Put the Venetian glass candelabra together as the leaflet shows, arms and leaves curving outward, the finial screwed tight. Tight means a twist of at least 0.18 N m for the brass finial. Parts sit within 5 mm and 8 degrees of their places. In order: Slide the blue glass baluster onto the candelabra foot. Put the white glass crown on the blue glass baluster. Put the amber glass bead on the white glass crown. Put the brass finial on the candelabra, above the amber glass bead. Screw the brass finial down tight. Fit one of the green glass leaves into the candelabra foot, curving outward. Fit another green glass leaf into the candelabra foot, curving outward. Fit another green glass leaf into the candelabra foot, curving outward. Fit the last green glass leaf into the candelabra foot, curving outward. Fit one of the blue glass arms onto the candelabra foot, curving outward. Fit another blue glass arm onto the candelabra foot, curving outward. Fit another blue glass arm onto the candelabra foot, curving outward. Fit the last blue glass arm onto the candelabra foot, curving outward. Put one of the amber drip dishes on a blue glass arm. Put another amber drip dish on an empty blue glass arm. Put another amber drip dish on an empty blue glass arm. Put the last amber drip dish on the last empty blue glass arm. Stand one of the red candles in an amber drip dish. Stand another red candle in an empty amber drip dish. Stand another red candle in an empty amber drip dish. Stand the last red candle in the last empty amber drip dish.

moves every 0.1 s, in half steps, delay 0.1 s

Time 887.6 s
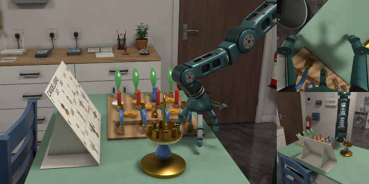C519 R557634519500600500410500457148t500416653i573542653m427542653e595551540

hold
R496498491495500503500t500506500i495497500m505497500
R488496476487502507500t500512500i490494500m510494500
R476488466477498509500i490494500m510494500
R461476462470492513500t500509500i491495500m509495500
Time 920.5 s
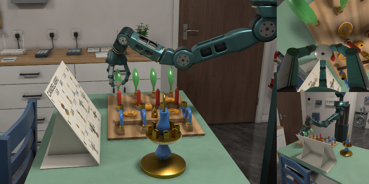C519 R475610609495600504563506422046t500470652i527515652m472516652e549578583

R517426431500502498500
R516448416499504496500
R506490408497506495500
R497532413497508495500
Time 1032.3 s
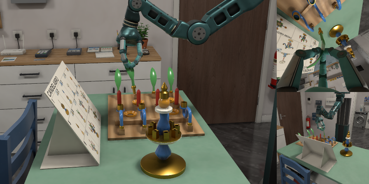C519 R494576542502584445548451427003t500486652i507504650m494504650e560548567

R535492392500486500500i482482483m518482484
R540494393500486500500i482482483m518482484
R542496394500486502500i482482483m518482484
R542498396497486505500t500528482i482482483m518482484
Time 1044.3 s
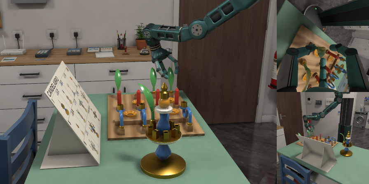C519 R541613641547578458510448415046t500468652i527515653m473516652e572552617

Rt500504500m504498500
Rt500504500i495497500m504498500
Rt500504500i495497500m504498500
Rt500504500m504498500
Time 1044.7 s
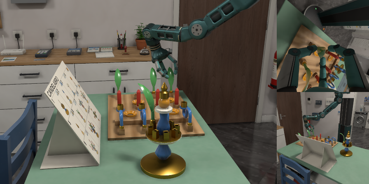C519 R541613641547578458510448415036t500473652i522512653m477513652e572551617

Rt500504500i495497500m504498500
Rt500504500i495497500m504498500
Rt500504500i495497500m504498500
Rt500504500i495497500m504497500
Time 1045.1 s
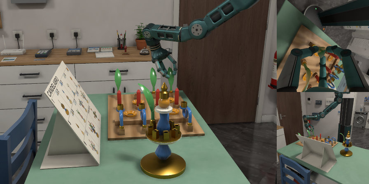C519 R541613641547578458510448415025t500478652i516509653m481511652e572551617

Rt500504500i495497500m504497500
Rt500504500i495497500m504497500
Rt500504501i495497500m505497500
Rt500504500i499499499m505497500
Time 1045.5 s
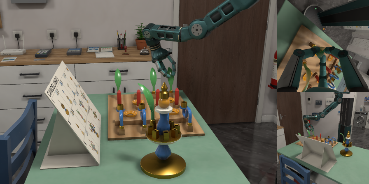C519 R541613641547578458510448415014t500483652i511506653m486508653e572551617

Rm505497500
Rt500500499m505497500
Rt500507497i491495496m507496496
Rt500516492i479488487m518490487
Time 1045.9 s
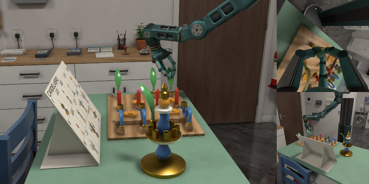C519 R541613641547578458510448415009t500484653i510506653m490506654e572551617

R500500500t500525486i470483477m527485477
Rt500526484i471483476m528484476
R498490500i473484477m526485478
R498474500t500526484m525485479
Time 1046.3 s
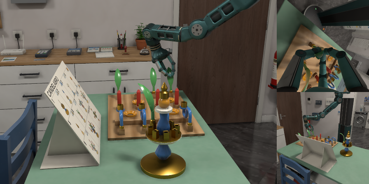C519 R541613641547577458510448415002t500486652i506503651m493504651e572552617

R498460500i474484478
R500456500i474484478
R496450493497498503500
R488442484494496508500i474483478m524485479
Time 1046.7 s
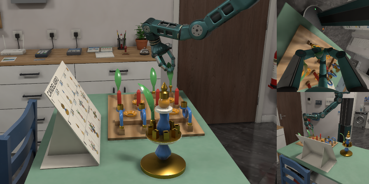C519 R541605641547578458510448415002t500486652i506503651m494504651e572552616

R469438480493494516500i475483478m524485479
R449438483496492528500i475483478m524485479
R432438480500492535500i475483479m524484480
R424436474502494536500i475483479m524484480
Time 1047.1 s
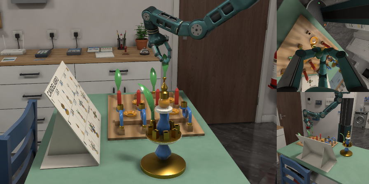C519 R533593637537583458522448417002t500486652i506503651m494504651e572551616

R422436462502498536500i475483479m524484480
R424436452500502537500i475483479m524484480
R428438442498504535500i475482479m523484480
R431438438495506532500i476482479m523484480
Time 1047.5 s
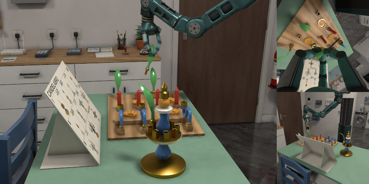C519 R516580629515590459535457417002t500486652i506503651m494504651e568549613

R434440433492506530500i476482479m523484480
R437440430492508528500i476482479m523483480
R442442425490510527500i476482479m523483480
R447442420487510525500t500527483i476482479m523483480
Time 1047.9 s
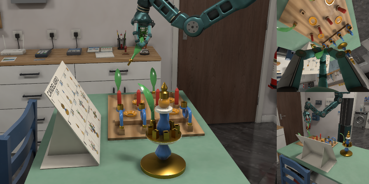C519 R502567615494589455540461417002t500486652i506503651m494504651e564547608

R451442419485510524500i476481479m523483480
R455442416482510522500i477481479m523483480
R458442415480512521500i477481479m522483480
R462442412480512519500i477481479m522483480
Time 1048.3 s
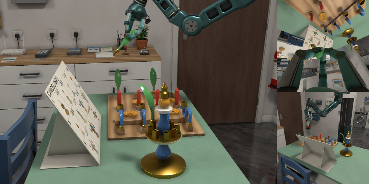C519 R492555598476581447540459418002t500486652i506503651m494504651e561545602

R466440411477512517500i477481479m522483480
R470442410477512515500i477481479m522483480
R474442410474512514500i477481479m522483480
R477442407472512512500i477481480m522483481
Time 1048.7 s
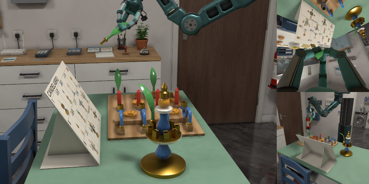C519 R484543579462569438538451422002t500486652i506503651m494504651e558543595

R481442406472512510500i477481480m522483481
R485442407471512509500i477481480m521483481
R489440406468512505500i478481480m521483481
R493442405466514504500i478480479m521483481
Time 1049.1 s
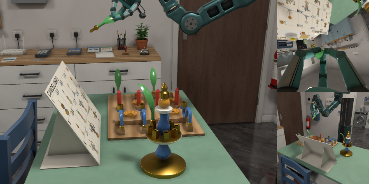C519 R480530560451553430536439429002t500486652i506503651m493504651e556541587

R497444404466514502500t500527482i478480479m521483481
R501444403465514500500i478480479m521482481
R504446407462514496500i478480480m521482482
R506450408462514494500i478480480m521482482
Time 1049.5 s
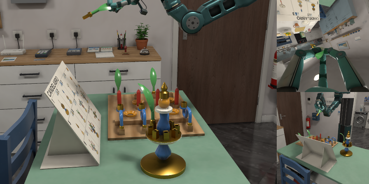C519 R479518540444534425529423443002t500486652i506503651m493504651e555539578

R509456414463514492500i478480480m520482482
R512458417465514489500i478480480m520482482
R515462423466514487500i478480480m520482482
R518466424468512485500i479480480m520482482
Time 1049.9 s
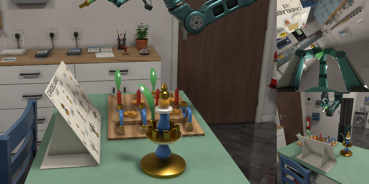C519 R481509522438519424519409462002t500486652i506503651m493504651e555538568

R520472426467512483500i479480480m520482482
R521478430469514480500t500528482i479480480m520482482
R522484432469514478500i479480480m520482482
R522488436470512478500i479480480m520482482
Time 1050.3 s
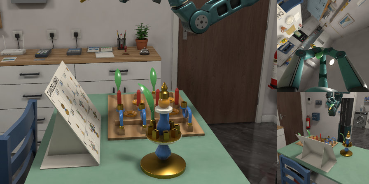C519 R485503507432510427504402483002t500486652i506503651m493504651e557536558

R525492437472512476500i479480480m519482482
R528496441474514475500i479480480m519482482
R530502442475514473500i479480481m519482483
R530508444477514472500i480480481m519482483
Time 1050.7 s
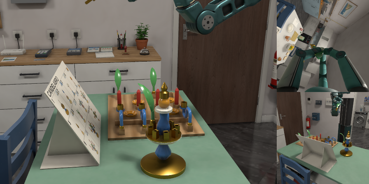C519 R490502494427509433486401503002t500486652i506503651m493504651e560536550

R531512446479514470500i480479481m519482483
R533516447481514469500i480479481m519482483
R536522449483514469500i480479481m519482483
R539528452485514469500i480479481m518482483
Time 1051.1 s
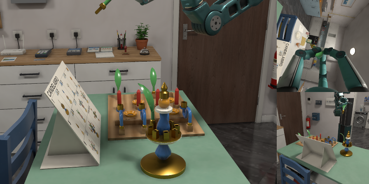C519 R496505483423515439466408520002t500486652i506503651m493504651e564535542

R541532454486516466500i480479481m518482483
R543536455488516466500i480479481m518482483
R544542457493516467500i480479481m518482483
R545548461495516466500i480479481m518482483
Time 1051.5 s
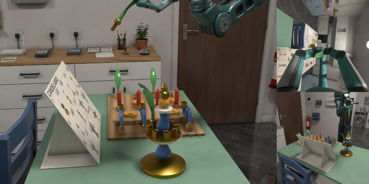C519 R504512473421528446449420533002t500486652i506503651m493504651e569536535

R547554465495518466500i481479481m518482483
R550558468496518466500i481479482m518482484
R553564472500518465500i481479482m517482484
R554568476502520465500i481479482m517482484
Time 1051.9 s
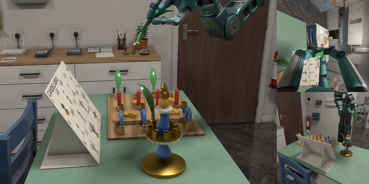C519 R514524466424546455436435542002t500486652i506503651m493504651e576538530

R553576482507520466500i481479482m517482484
R553584488509520469500t500528481i481479482m517482484
R551590497512520471500i481479482m517482484
R550596503516520472500i481479482m517482484
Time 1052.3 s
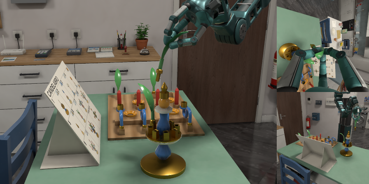C519 R525541463431565468429449549002t500486652i506503651m493504651e582541526

R541600511517520476500i482479482m517482484
R532604515516518482500i482478482m517482484
R520602518513516487500i482478482m516481484
R508594519510512492500i482478482m516481484
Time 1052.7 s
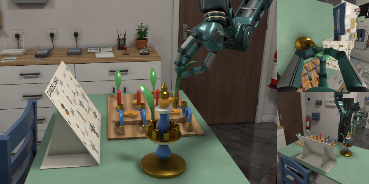C519 R534563466439578486429454553002t500486652i506503651m493504651e588547526

R500572518507508496500i482478482m516481485
R497548515506504499500i482478482m516481485
R498526509i482478482m516481485
R499512504i482478482m516481485
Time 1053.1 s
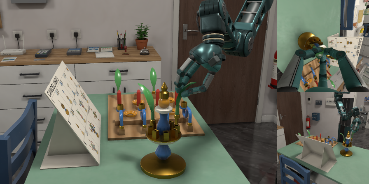C519 R534576469441580493431453555002t500486652i506503651m493504651e591553530

R498502502500502500500i482478482m516481485
Rt500529481i483478483m515481485
Ri483478483m515481485
Ri483478483m515481485
Ri483478483m515481486
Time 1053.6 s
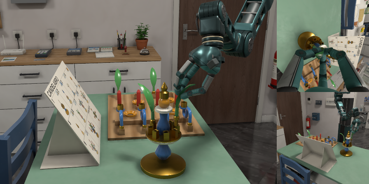C519 R534577470441580494431453555002t500486652i506503651m493504651e591553530

Ri483478483m515481486
Ri483478483m515481486
R500498500500498500500i483478483m515481486
R496498501500496498500i483478483m515481486
R494500499500494498500i483478483m515481486
R492502500500494498500i483478483m515481486
R496508501500496498500i483478483m514481485
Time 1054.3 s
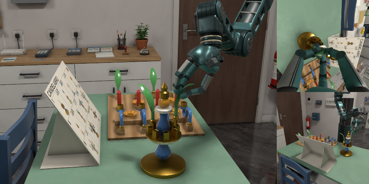C519 R533577470442581492429454553002t500486652i506503651m493504651e590553530

R498512500i483478483m514480485
R500516500i483478483m514480485
R500514500i483478483m514480485
R502516502i483478483m514480486
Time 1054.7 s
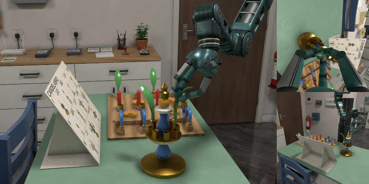C519 R532580470442581491428455552002t500486652i506503651m493504651e589553531

R502520502i483478483m514480486
R500524500t501529480i483478483m514480486
R500524500i483478483m514480486
R500518500t501529480i483479483m514480486
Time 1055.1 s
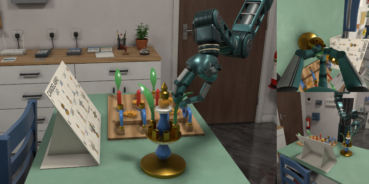C519 R532584470442581491428455552002t500486652i506503651m493504651e590555532

Rt501529480i483479483m514480486
Rt501529480i483479483m513480486
Rt501529480i483479483m513480486
Rt501529480i483479483m513480486
Rt500516492i490491493m508492494
R500500502500498500500t500499500i499500500m501500500
Ri501500500m499500500
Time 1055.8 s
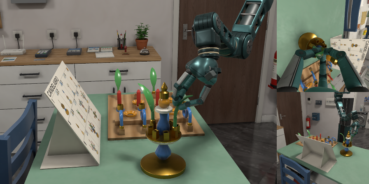C519 R532586470442581491428455552003t500486652i506504652m493504651e591555532

Rt500499500i501501500m499501500
R500500500t500499499i502501499m498501499
Rt500499499m498501499
Rt500492499i512507500m489506500
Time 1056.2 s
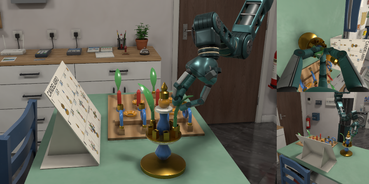C519 R532586470442581491428455552008t500482652i508505651m491505651e591555533

Rt500484500i517510501m485509502
R507490494i517510501m484509502
R521472485498502500500t500492500
R532456477t500499500
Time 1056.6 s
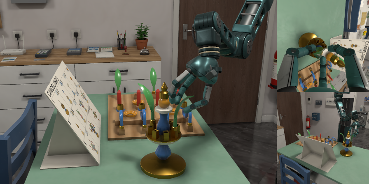C519 R533585469442581491428455552041t500468652i523514652m477513652e591555532

R537450471500500500500t500502500
R533444474502496500500m499501500
R523432483504492501500
R495426495504488507500
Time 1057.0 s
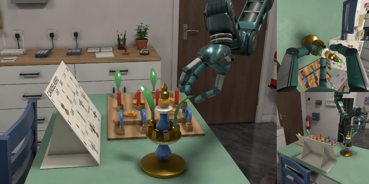C519 R540574464442581490427454551045t500469652i527515652m473515653e592552527

R456424506500484516500
R426430517497480521500
R411438524495480524500
R407446531497480525500
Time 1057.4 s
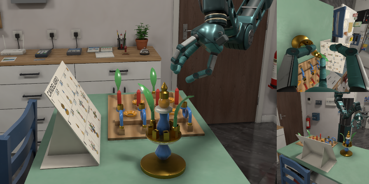C519 R530559465435574482427446542045t500469652i527515652m473516653e588546525

R406454537500480527500
R408458545504480528500
R411462553506482527500
R415464558508482527500
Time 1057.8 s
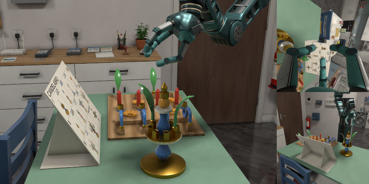C519 R511549473426561473433433532045t500469652i527515652m473516653e579543530

R414468564510480526500
R418472572512480526500
R421476577515480523500
R426480582517480523500
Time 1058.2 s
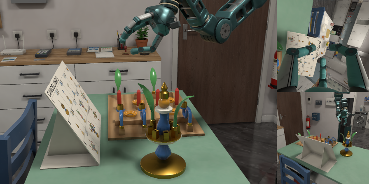C519 R493542486420549466443420517045t500469652i527515652m473516653e571542538

R431482585519480522500
R437488592521480520500
R441492595522478518500
R447498600524478517500
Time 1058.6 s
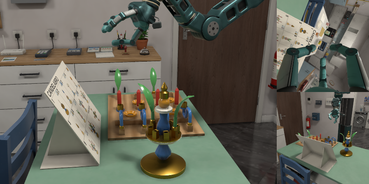C519 R479539504419543460454411498045t500469652i527515652m473516653e564541548

R451502603524480515500
R460506605525480513500
R466510606525478509500
R473514609526478506500
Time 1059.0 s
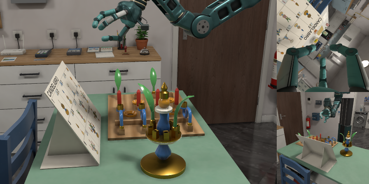C519 R470539525421542455465409476045t500469652i527515652m473516653e559541560

R479518609526480505500
R488522609525480503500
R493524608525480501500
R500528609526480498500
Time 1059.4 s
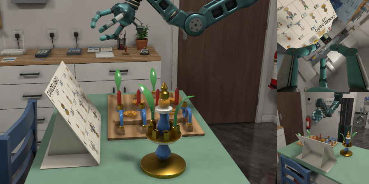C519 R467544548427549451473415455045t500469652i527515652m473516653e556541572

R506530607524480497500
R511532606521480495500
R517532605521480493500
R521534604521480491500
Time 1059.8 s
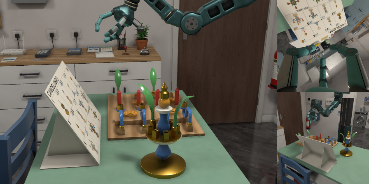C519 R468550570436558450479424438045t500469652i527515652m473516653e556541584

R527536601520480489500
R532536599518480490500
R538536596516480488500
R542538595513482487500
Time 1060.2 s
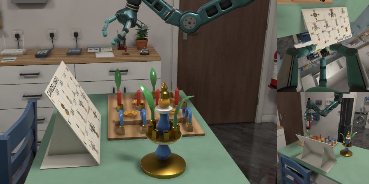C519 R475558591448569450484434426045t500469652i527515652m473516653e557541595

R547538592513482485500
R551538591511480483500
R555538588510480481500
R558540583508480482500
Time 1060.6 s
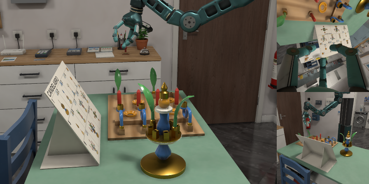C519 R485566610463578449488442419045t500469652i527515652m473516653e559542605

R563540580506480482500
R562542583504480483500
R558542583505480487500
R556546584506478488500
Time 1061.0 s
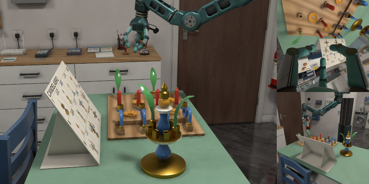C519 R498575627481583448493446416045t500469652i527515652m473516653e563542614

R557552581506478488500
R556558576506480488500
R555564570504480491500
R550570557502480491500
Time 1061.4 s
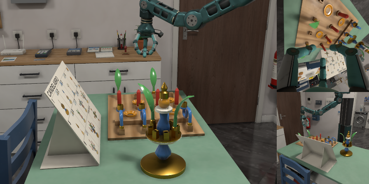C519 R510586643495586449502449414045t500469652i527515652m473516653e567542621

R537574539500484492500
R523564519499490494500
R512546508500494498500
R504526501
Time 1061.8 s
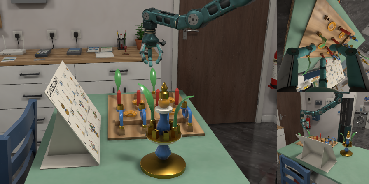C519 R518600650505585448508448415045t500469652i527515652m473516653e570541626

R502512498
hold
hold
hold
